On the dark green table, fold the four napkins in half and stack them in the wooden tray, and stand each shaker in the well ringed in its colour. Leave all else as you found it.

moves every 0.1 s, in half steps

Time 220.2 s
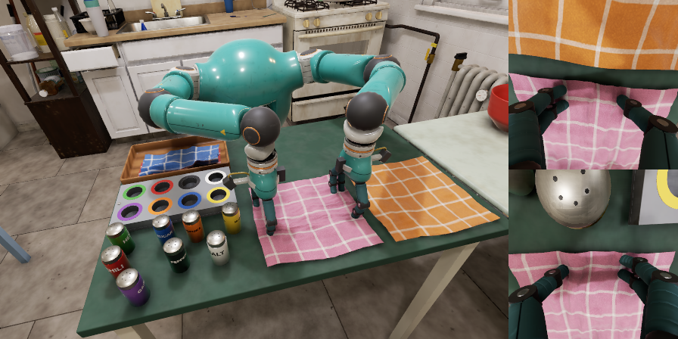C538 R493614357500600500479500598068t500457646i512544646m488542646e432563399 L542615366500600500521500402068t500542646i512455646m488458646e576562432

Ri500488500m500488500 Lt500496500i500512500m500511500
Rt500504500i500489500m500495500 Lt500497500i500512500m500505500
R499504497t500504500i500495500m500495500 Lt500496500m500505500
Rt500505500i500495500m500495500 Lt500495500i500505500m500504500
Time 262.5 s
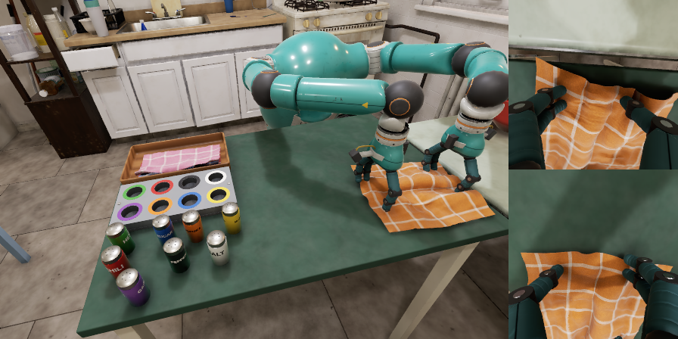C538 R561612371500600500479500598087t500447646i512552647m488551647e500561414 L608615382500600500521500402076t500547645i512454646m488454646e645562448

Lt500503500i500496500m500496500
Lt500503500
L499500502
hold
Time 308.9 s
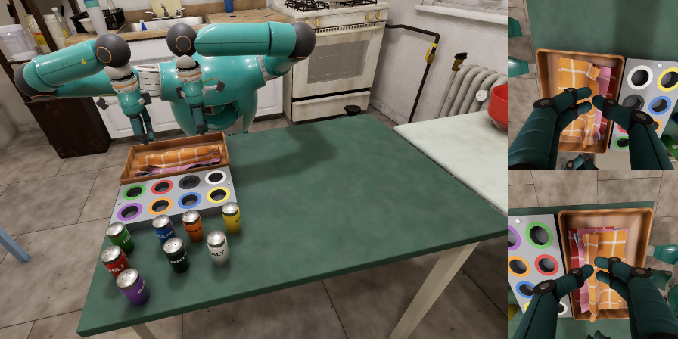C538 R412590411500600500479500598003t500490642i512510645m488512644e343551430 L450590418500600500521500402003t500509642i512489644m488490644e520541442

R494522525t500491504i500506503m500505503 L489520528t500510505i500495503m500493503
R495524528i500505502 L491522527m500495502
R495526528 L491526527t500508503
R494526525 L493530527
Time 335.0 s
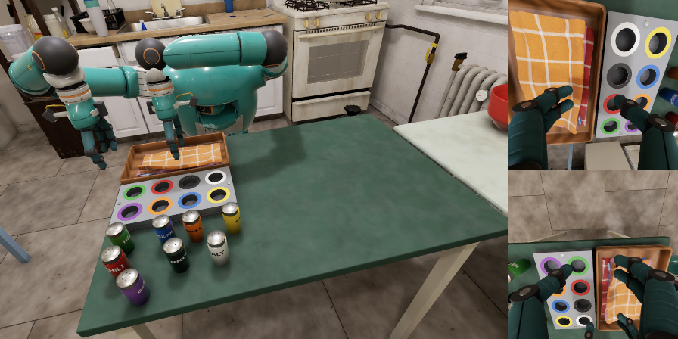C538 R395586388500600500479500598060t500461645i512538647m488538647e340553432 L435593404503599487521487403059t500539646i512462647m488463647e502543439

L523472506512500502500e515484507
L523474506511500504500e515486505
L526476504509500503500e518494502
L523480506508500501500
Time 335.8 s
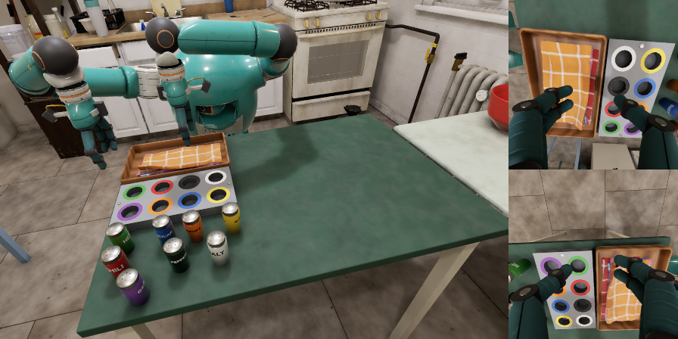C538 R395586388500600500479500598060t500461645i512538647m488538647e340553432 L443584406500600500521500402060t500539646i512462647m488463647e508541441

hold
hold
R502498501500506500500t500503500i500498500m500498500 L513498504t500495500i500505500m500505500
R505496504500512500500t500513498i500490499m500490499 L524496510
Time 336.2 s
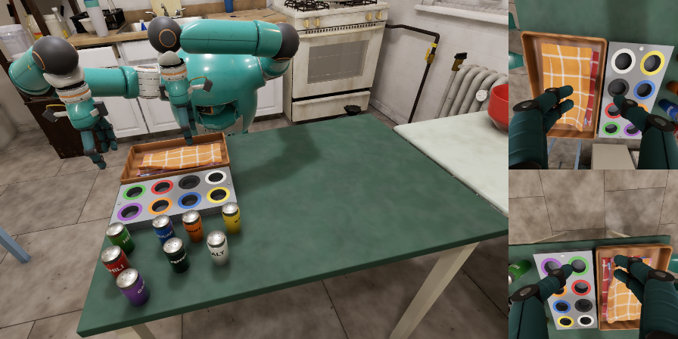C538 R395585388500600500482500598058t500462645i512537647m488537647e340553432 L445584407500600500521500402055t500537646i512464647m488465647e510540441

R508496507500514500500t500505500i500496500m500496500 L532494513t500495500i500505500m500505500
R508496507500516500500t500515497i500488498m500487498 L537492516t500495500i500505500m500506500
R509494505500518500500t500495501i500503500m500503500 L542492518t500495500i500505500
R508494507500520500500 L546490519t500496499i500504499m500504499
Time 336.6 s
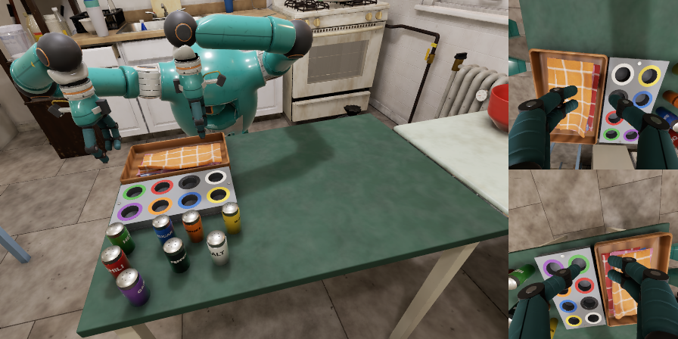C538 R397584389500600500495500600043t500470645i512530646m488530646e341552431 L454582410500600500521500402044t500531646i512470647m488471647e519540442

R510494508500522500500 L551490523t500486496i500511497m500511497
R510494509500524500500m500503501 L555490525t500495499i500504499m500505499
R511494510500524500500 L559490526t500502501i500499501m500498501
R511494510500526500500 L560488528m500495501
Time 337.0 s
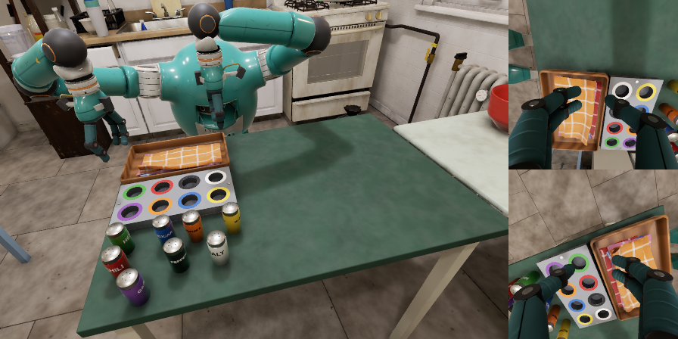C538 R399583391500600500513500599054t500464646i512535646m488535647e341551431 L466580416500600500521500402035t500527645i512474646m488475646e531539446

R513494511500528500500 L566488530
R515494513500528500500 L568490531
R515492513500530500500 L569492533
R515492513502532501500 L569492533
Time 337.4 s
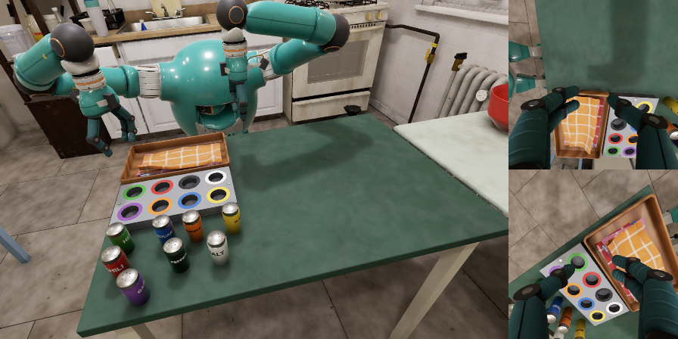C538 R402581394500600500535500594054t500464646i512535646m488535647e342551430 L481578423499600499521500402040t500529645i512472647m488472646e545539453

R516494514502532501500e507488498 L571492534501500498500e559500545
R518494516500534500500 L573492535e558500549
R518494516500534500500 L571492534e557506550
R518496516500536500500 L568494535e553508551
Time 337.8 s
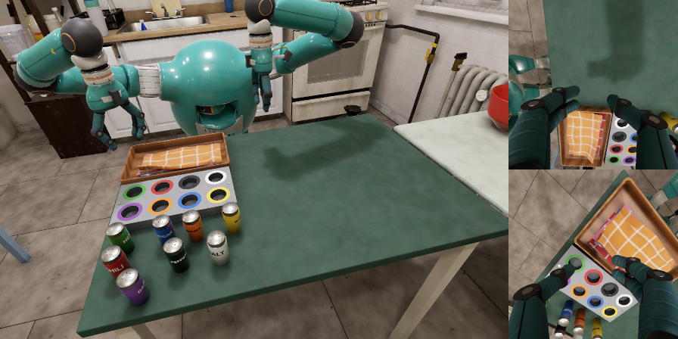C538 R406580398500600500558500581054t500464646i512535646m488535647e344548430 L497576431500600500521500402040t500529645i512472647m488472646e559540464

R520496517500536500500 L568496537
R521496520500536500500 L568494537
R521498520500538500500 L564494536
R522498518500538500500 L560496537
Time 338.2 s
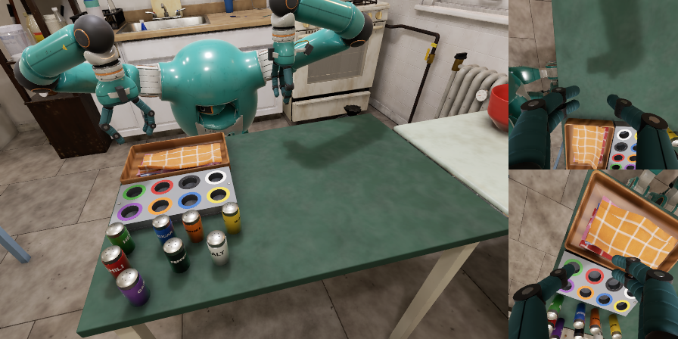C538 R411580402500600500579500562054t500464646i512535646m488535647e346547429 L512575439500600500521500402040t500529645i512472647m488472646e569543476

R521500520500536500500 L556498535
R520500521500536500500 L552498534
R520500521500538500500e508486501 L549496531
R521500520500538500500 L545498530
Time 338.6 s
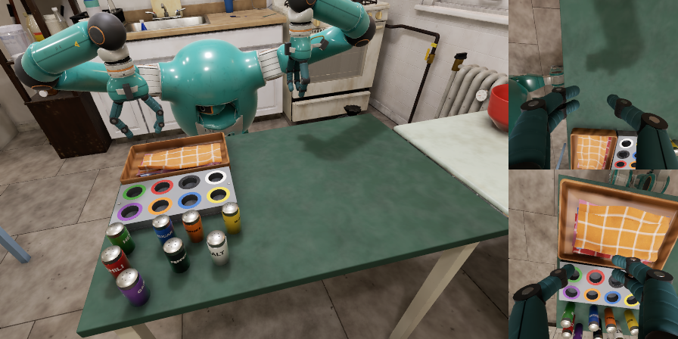C538 R416579406500600500593500537054t500464646i512535646m488535647e348545429 L523574446500600500521500402040t500529645i512472647m488472646e576546488

R523500520500536500500 L540498526
R522500522500534500500 L535500522
R520500521500534500500 L531500521
R520500521500534500500 L526498517
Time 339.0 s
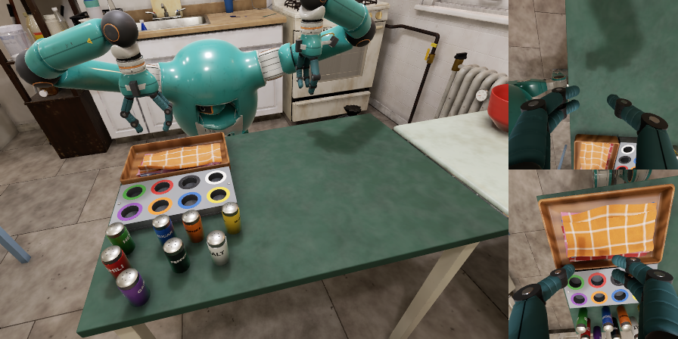C538 R420579411500600500599500514054t500464646i512535646m488535647e350543428 L530574450500600500521500402040t500529645i512472647m488472646e580548496

R522500522500534500500 L514498509
R520500521500532500500 L503500503
R518500521500532500500
R518500521500530500500e512484502
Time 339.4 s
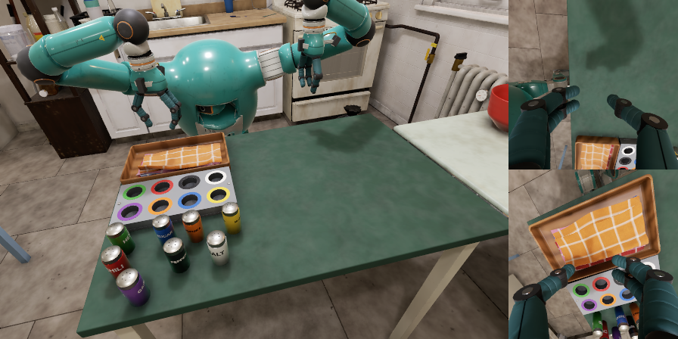C538 R424580415500600500599500489054t500464646i512535646m488535647e353541427 L532574452500600500521500402040t500529645i512472647m488472646e581549498

R520500521500528500500
R519500519500526500500
R517500518500524500500
R515500518500524500500
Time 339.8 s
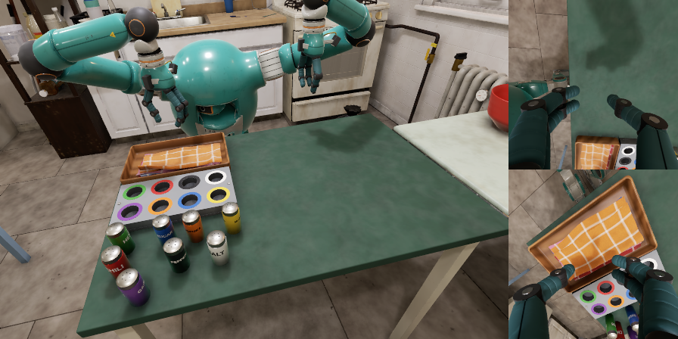C538 R429580420499600500595500469054t500464646i512535646m488535647e356538427 L532574452500600500521500402040t500529645i512472647m488472646e581549498

R516500516501522498500
R514500515501520498500
R512500515500518500500
R511500512500518500500
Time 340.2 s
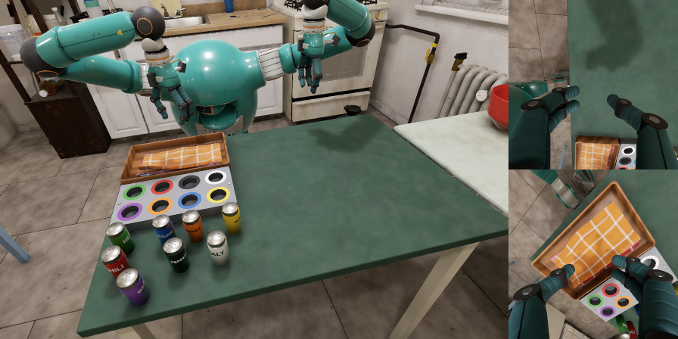C538 R432580423500600500589500454054t500464646i512535646m488535647e358536427 L532574452500600500521500402040t500529645i512472647m488472646e581549498

R511500512500516500500
R510500509500512500500
hold
R501500503500502500500
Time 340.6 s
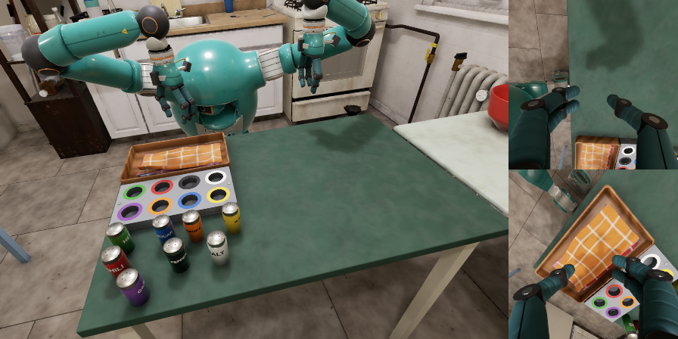C538 R434580425500600500584500446054t500464646i512535646m488535647e360535427 L532574452500600500521500402040t500529645i512472647m488472646e581549498

hold
hold
hold
B500498500
B499494500
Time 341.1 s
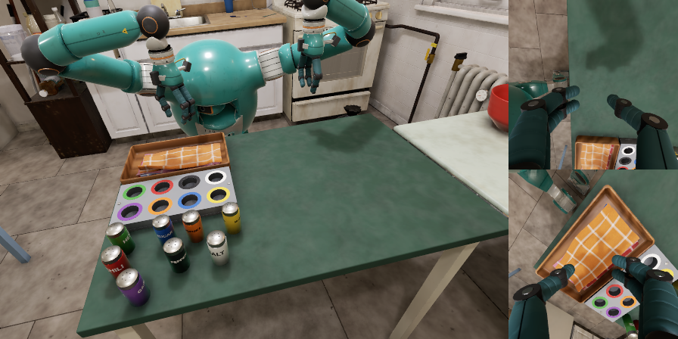C538 R433580425500600500584500446054t500464646i512535646m488535647e360535427 L531574452500600500521500402040t500529645i512472647m488472646e580549498

B498490500
R498500499 B497486500
B497481500
B496478500
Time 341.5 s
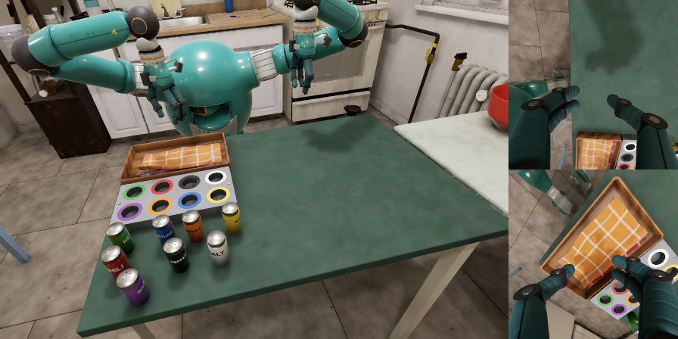C538 R426579425500600500584500446054t500464646i512535646m488535647e354535426 L524574451500600500521500402040t500529645i512472647m488472646e574549498

B495475500
B495472500
L500500500 B495469499
B494467499
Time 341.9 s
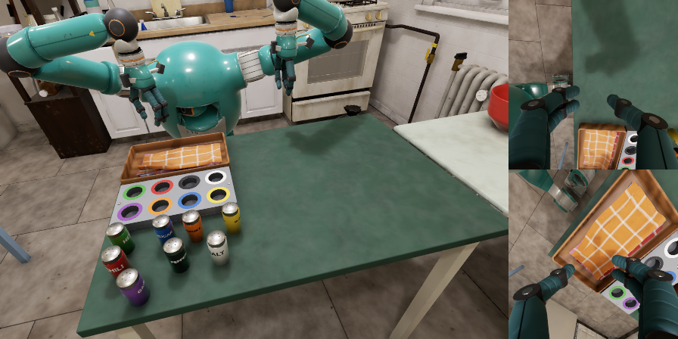C538 R413580424500600500584500446054t500464646i512535646m488535647e341535426 L511574451500600500521500402040t500529645i512472647m488472646e562549497

B493465500
B493464500
B494463500
B494463500
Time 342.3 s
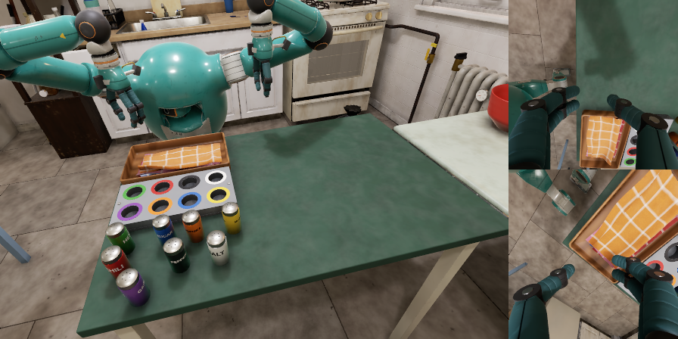C538 R396580424500600500584500446054t500464646i512535646m488535647e325535425 L494574450500600500521500402040t500529645i512472647m488472646e545549497

B493463500
B493464499
B494465499
B494467500
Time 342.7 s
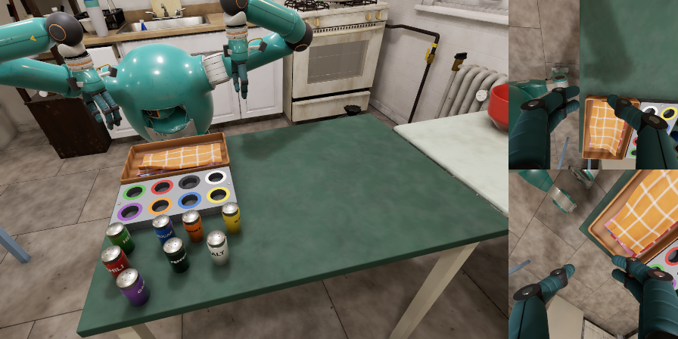C538 R380580423500600500584500446054t500464646i512535646m488535647e308535425 L478574449500600500521500402040t500529645i512472647m488472646e529549496

B494469500
B495471500
B495474500
B496477500
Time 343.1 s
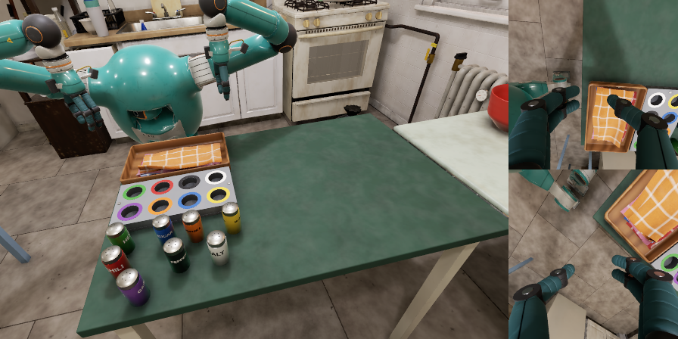C538 R367580423500600500584500446054t500464646i512535646m488535647e295535425 L465574449500600500521500402040t500529645i512472647m488472646e516549496

B497480500
B497484500
B498489500
B499493500
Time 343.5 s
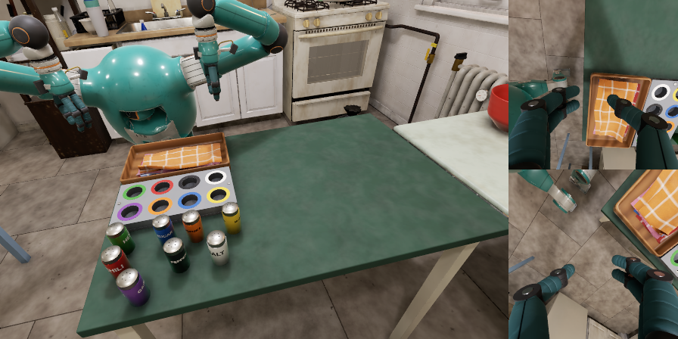C538 R361579423500600500584500446054t500464646i512535646m488535647e288535424 L458574449500600500521500402040t500529645i512472647m488472646e508549495

hold
B500498501
B500497504
B500495508
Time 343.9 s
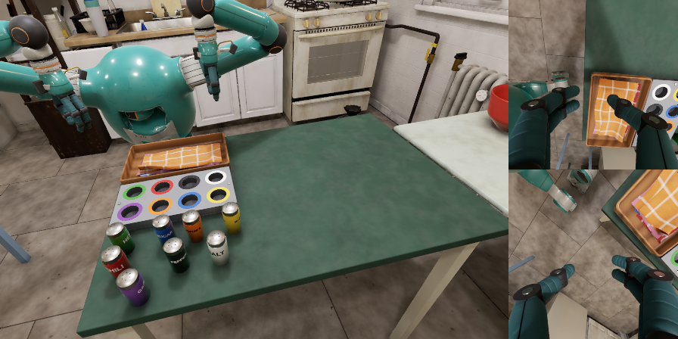C538 R361580423500600500584500446054t500464646i512535646m488535647e287535424 L458574449500600500521500402040t500529645i512472647m488472646e507549496

B500493511
B500490514
B500487518
B500485521
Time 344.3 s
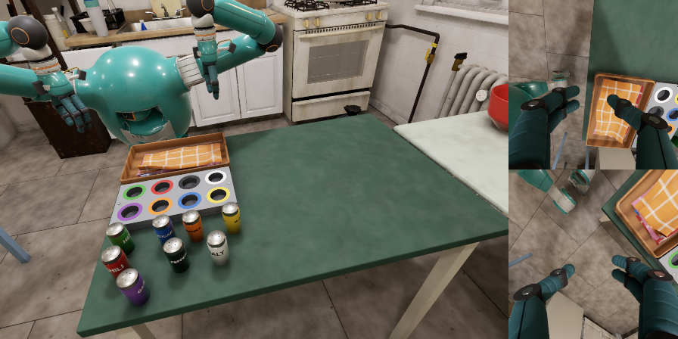C538 R361580421500600500587500450054t500464646i512535646m488535647e287535419 L458574452500600500526500403040t500529645i512472647m488472646e504549501

B500484524
B500482527
B501480531
B501478534
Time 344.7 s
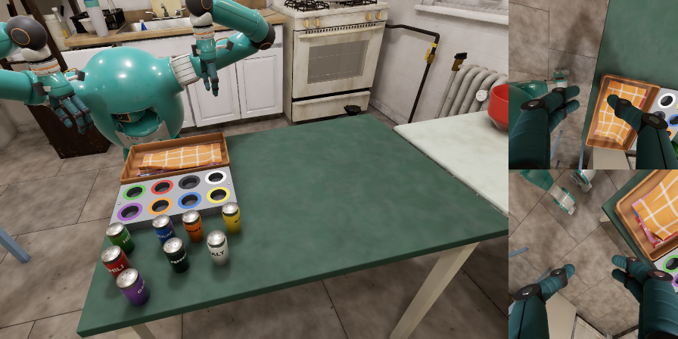C538 R362579419500600500591500458054t500464646i512535646m488535647e289535411 L455574459500600500535500406040t500529645i512472647m488472646e498549510

B501475536
B501473539
B501472541
B501471544
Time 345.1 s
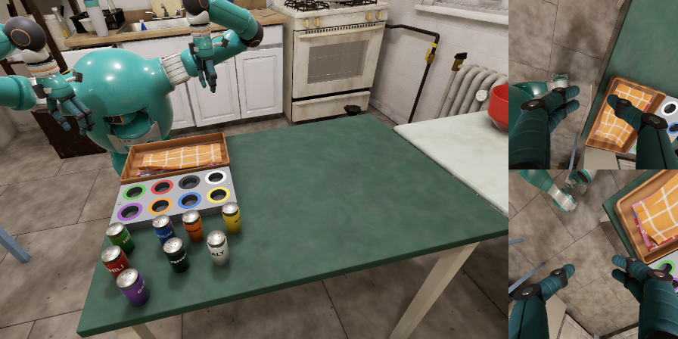C538 R364580415500600500595500470054t500464646i512535646m488535647e292535399 L452574466500600500546500411040t500529645i512472647m488472646e488549522

B501469546
B501468549
B502467550
B502465552
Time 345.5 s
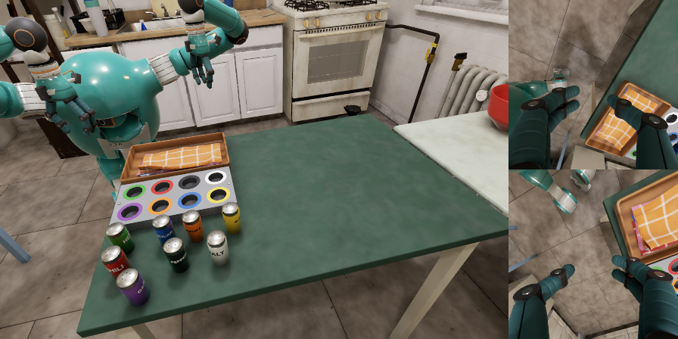C538 R367579412500600500598500483054t500464646i512535646m488535647e298535385 L447574474500600500557500418040t500529645i512472647m488472646e474549536

B502464554
B502463554
B502462556
B502462557
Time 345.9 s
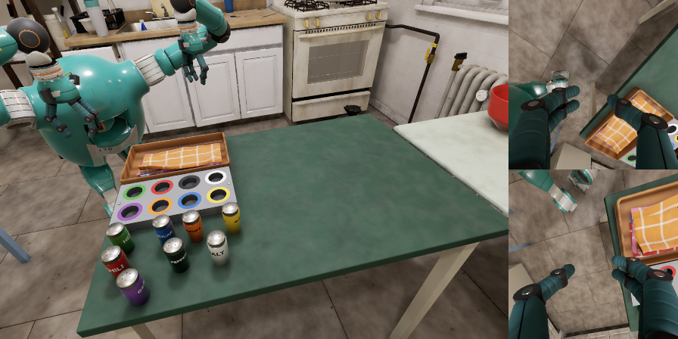C538 R371579408500600500600500500054t500464646i512535646m488535647e308535370 L439574483500600500570500429040t500529645i512472647m488472646e455549549

B502461558
B502461558
B502461559
B502461559
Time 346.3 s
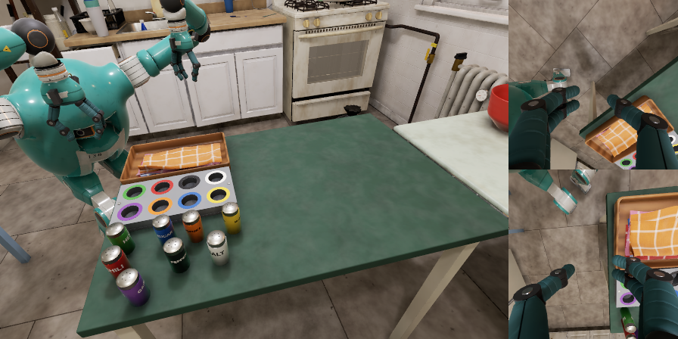C538 R376579405500600500598500520054t500464646i512535646m488535647e321535356 L428574492500600500583500445040t500529645i512472647m488472646e434549559

B502460559
B502461558
B502461558
B502461558
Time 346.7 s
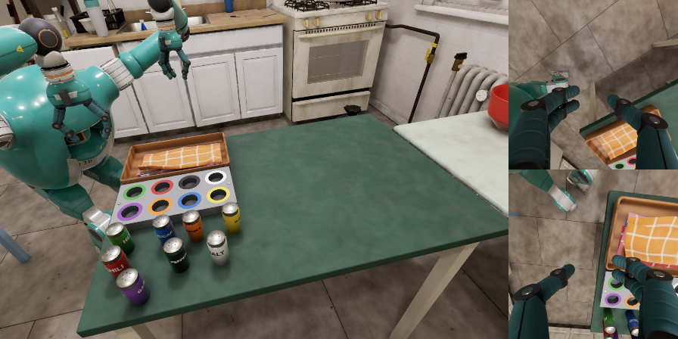C538 R381579403500600500594500535054t500464646i512535646m488535647e336535345 L418574497500600500591500458040t500529645i512472647m488472646e410549564

B502462557
B502463555
B502464555
B502464553
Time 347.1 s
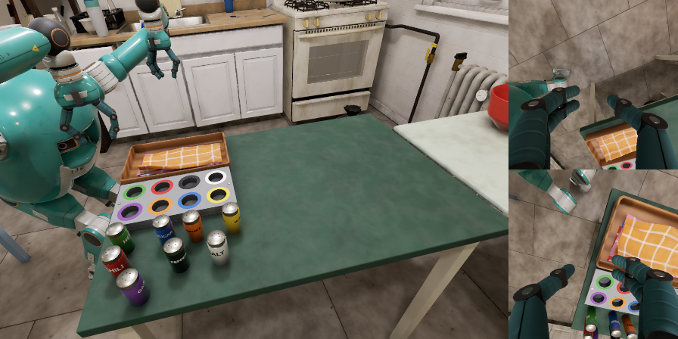C538 R386580402500600500586500551054t500464646i512535646m488535647e352535337 L407574501500600500597500475040t500529645i512472647m488472646e387549566

B502465551
B501467549
B501468548
B501470546
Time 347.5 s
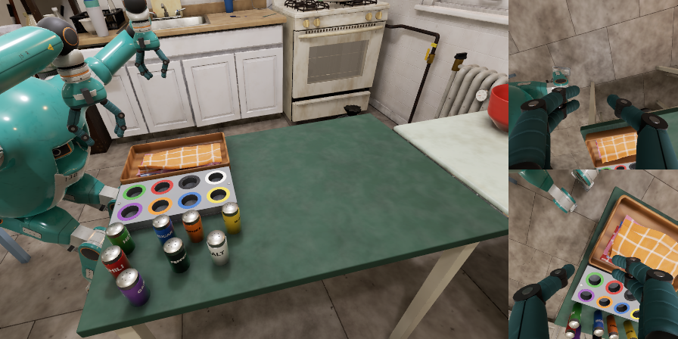C538 R391579402500600500576500565054t500464646i512535646m488535647e367535332 L395574503500600500600500492040t500529645i512472647m488472646e367549564

B501471544
B501473540
B501474538
B501476535
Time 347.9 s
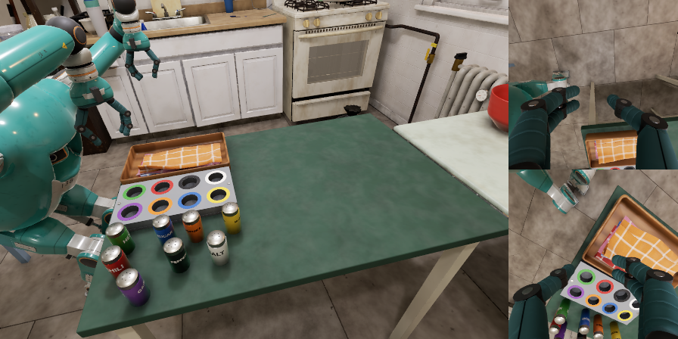C538 R395580402500600500568500573054t500464646i512535646m488535647e380535330 L387574503500600500600500503040t500529645i512472647m488472646e350549560

B501479532
B501480530
B500482527
B500484524
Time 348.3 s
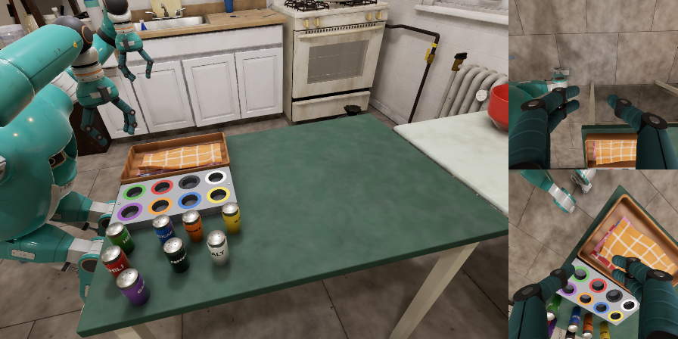C538 R398580403500600500561500579054t500464646i512535646m488535647e390535330 L380574503500600500599500512040t500529645i512472647m488472646e338549556

B500487520
B500489517
B500491514
B500493510
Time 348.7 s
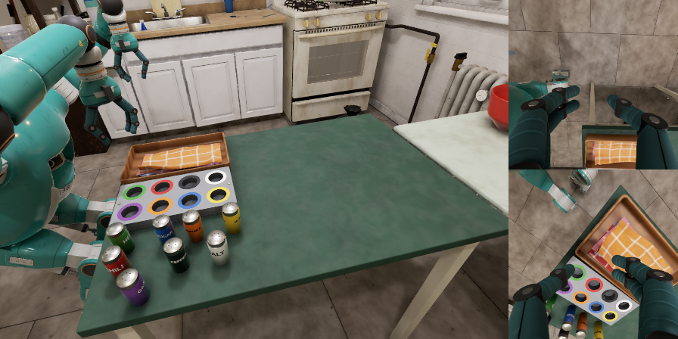C538 R399580404500600500557500582054t500464646i512535646m488535647e396535330 L376574502500600500598500518040t500529645i512472647m488472646e332549553

B500495506
B500497503
B501498501
B501496500
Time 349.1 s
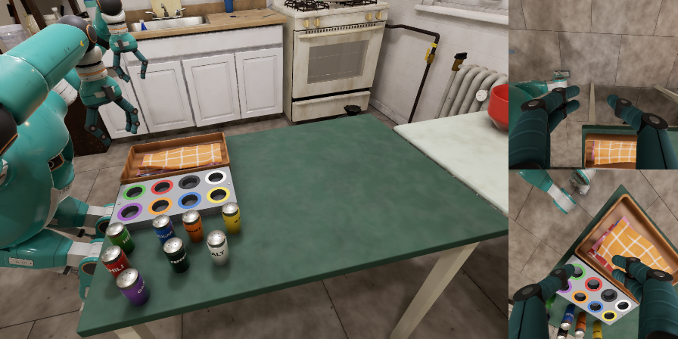C538 R400579403500600500556500583054t500464646i512535646m488535647e397535330 L376574502500600500598500519040t500529645i512472647m488472646e330549552

B501492500
B501486500
B502482500
B503478501
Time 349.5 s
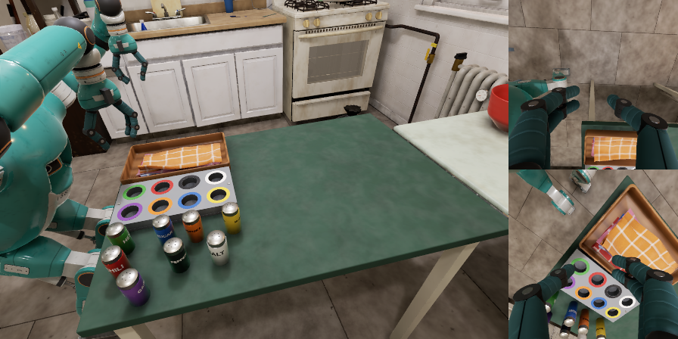C538 R402579397500600500556500583054t500464646i512535646m488535647e399535324 L378574495500600500598500519040t500529645i512472647m488472646e332549546

B503475501
B503472500
B503469500
B504467500
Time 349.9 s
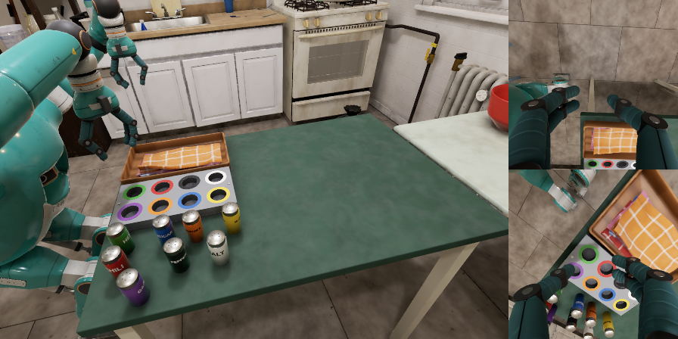C538 R405579387500600500556500583054t500464646i512535646m488535647e403535313 L381574485500600500598500519040t500529645i512472647m488472646e336549535

B504465500
B504464500
B504463501
B504463501
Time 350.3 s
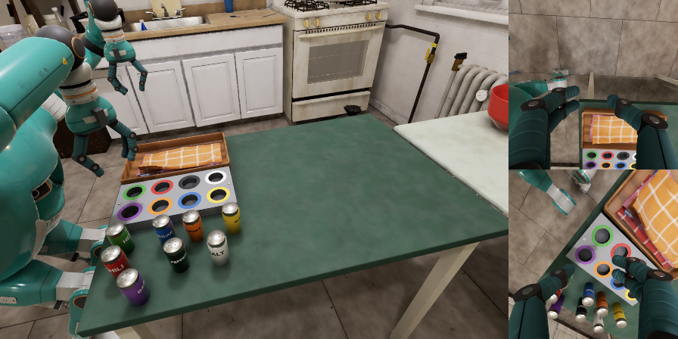C538 R410579371500600500556500583054t500464646i512535646m488535647e407535298 L386574470500600500598500519040t500529645i512472647m488472646e340549519

B504464500
B504465500
B504466500
B504468500
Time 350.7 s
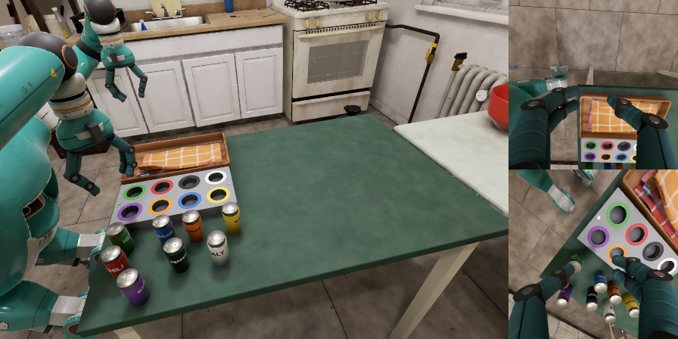C538 R416579354500600500556500583054t500464646i512535646m488535647e412535283 L391574453500600500598500519040t500529645i512472647m488472646e345549504

B503470500
B503474501
B503477501
B502480500
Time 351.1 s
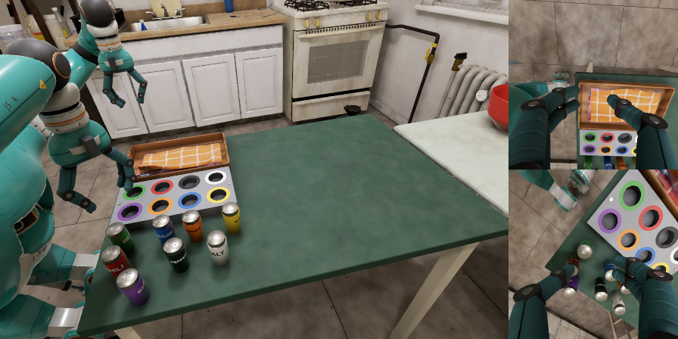C538 R419579345500600500555500583054t500464646i512535646m488535647e416535271 L394574443500600500598500519040t500529645i512472647m488472646e349549493

B502485500
B501489500
B501493500
hold
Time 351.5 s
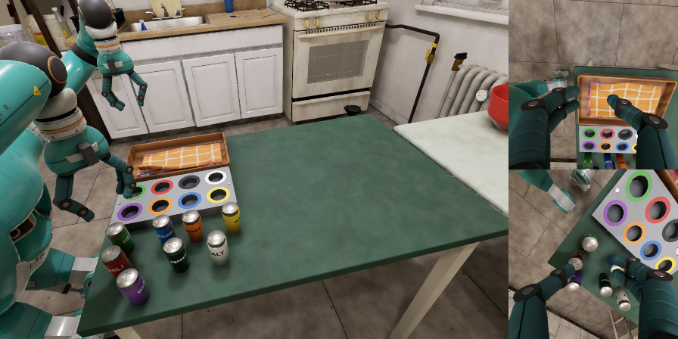C538 R420580339500600500556500583054t500464646i512535646m488535647e418535266 L396574438500600500598500519040t500529645i512472647m488472646e350549488

hold
hold
hold
hold
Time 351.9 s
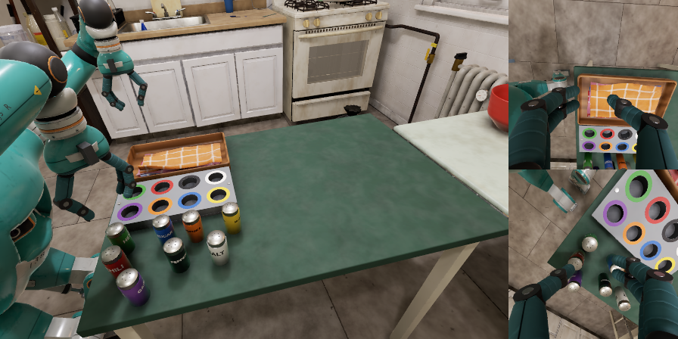C538 R420580340500600500556500583054t500464646i512535646m488535647e418535266 L396574438500600500598500519040t500529645i512472647m488472646e350549488

R496506499
R493512502
R491518501
R487522500e508514501
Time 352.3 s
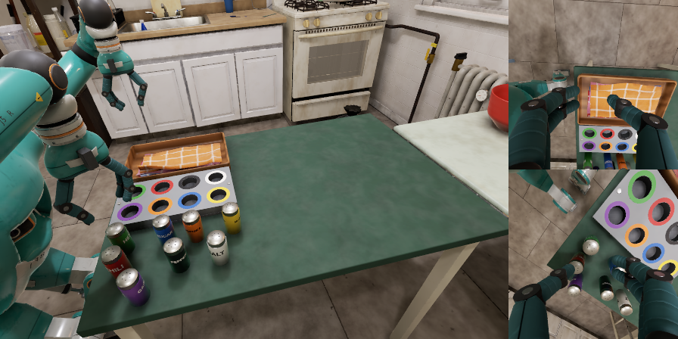C538 R419582340500600500556500583054t500464646i512535646m488535647e418536266 L396574438500600500598500519040t500529645i512472647m488472646e350549488

R487524500e513522500
R489528501
R489532501
R489532501
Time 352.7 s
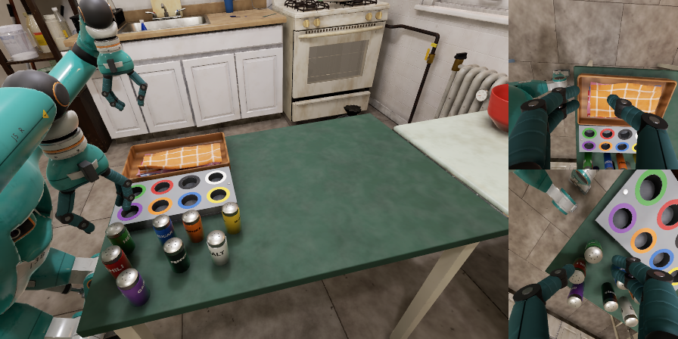C538 R416588340500600500556500583054t500464646i512535646m488535647e420539266 L396574438500600500598500519040t500529645i512472647m488472646e350549488

R492534499
R496536501
R498536499
R498534499
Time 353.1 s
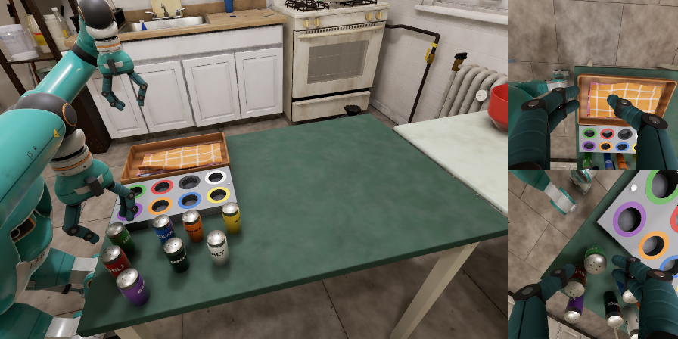C538 R415597340500600500556500583054t500464646i512535646m488535647e422542266 L396574438500600500598500519040t500529645i512472647m488472646e350549488

R498532499
R500530500
R500526500
R500524500
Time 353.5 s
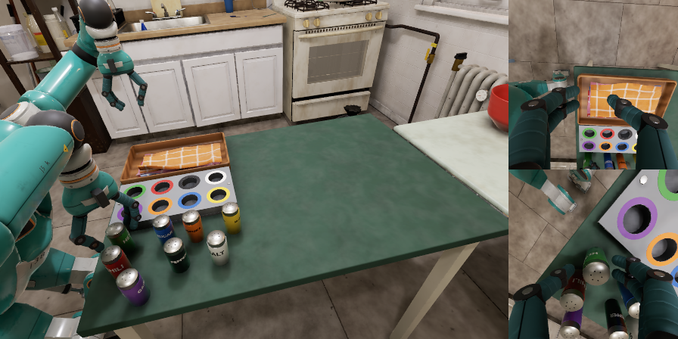C538 R415603340500600500556500583054t500464646i512535646m488535647e423545265 L396574438500600500598500519040t500529645i512472647m488472646e350549488

R500522500
R500516500
R500508500
hold
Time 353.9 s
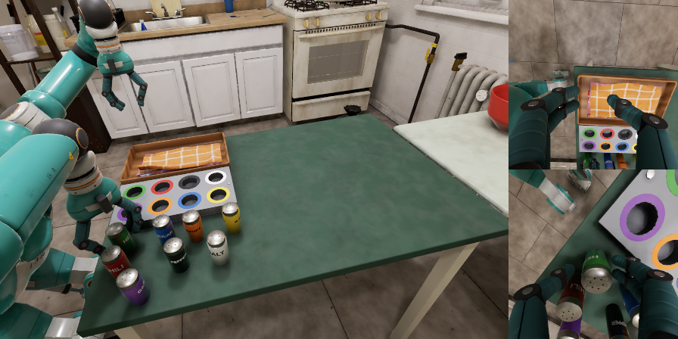C538 R415606340500600500556500583054t500464646i512535646m488535647e424547266 L396574438500600500598500519040t500529645i512472647m488472646e350549488

hold
Rt500504500i500496500m500496500
R500500500t500505500m500495500
Rt500505500i500495500m500495500
Rt500505500i500495500m500495500
Rt500505500i500496500m500494500
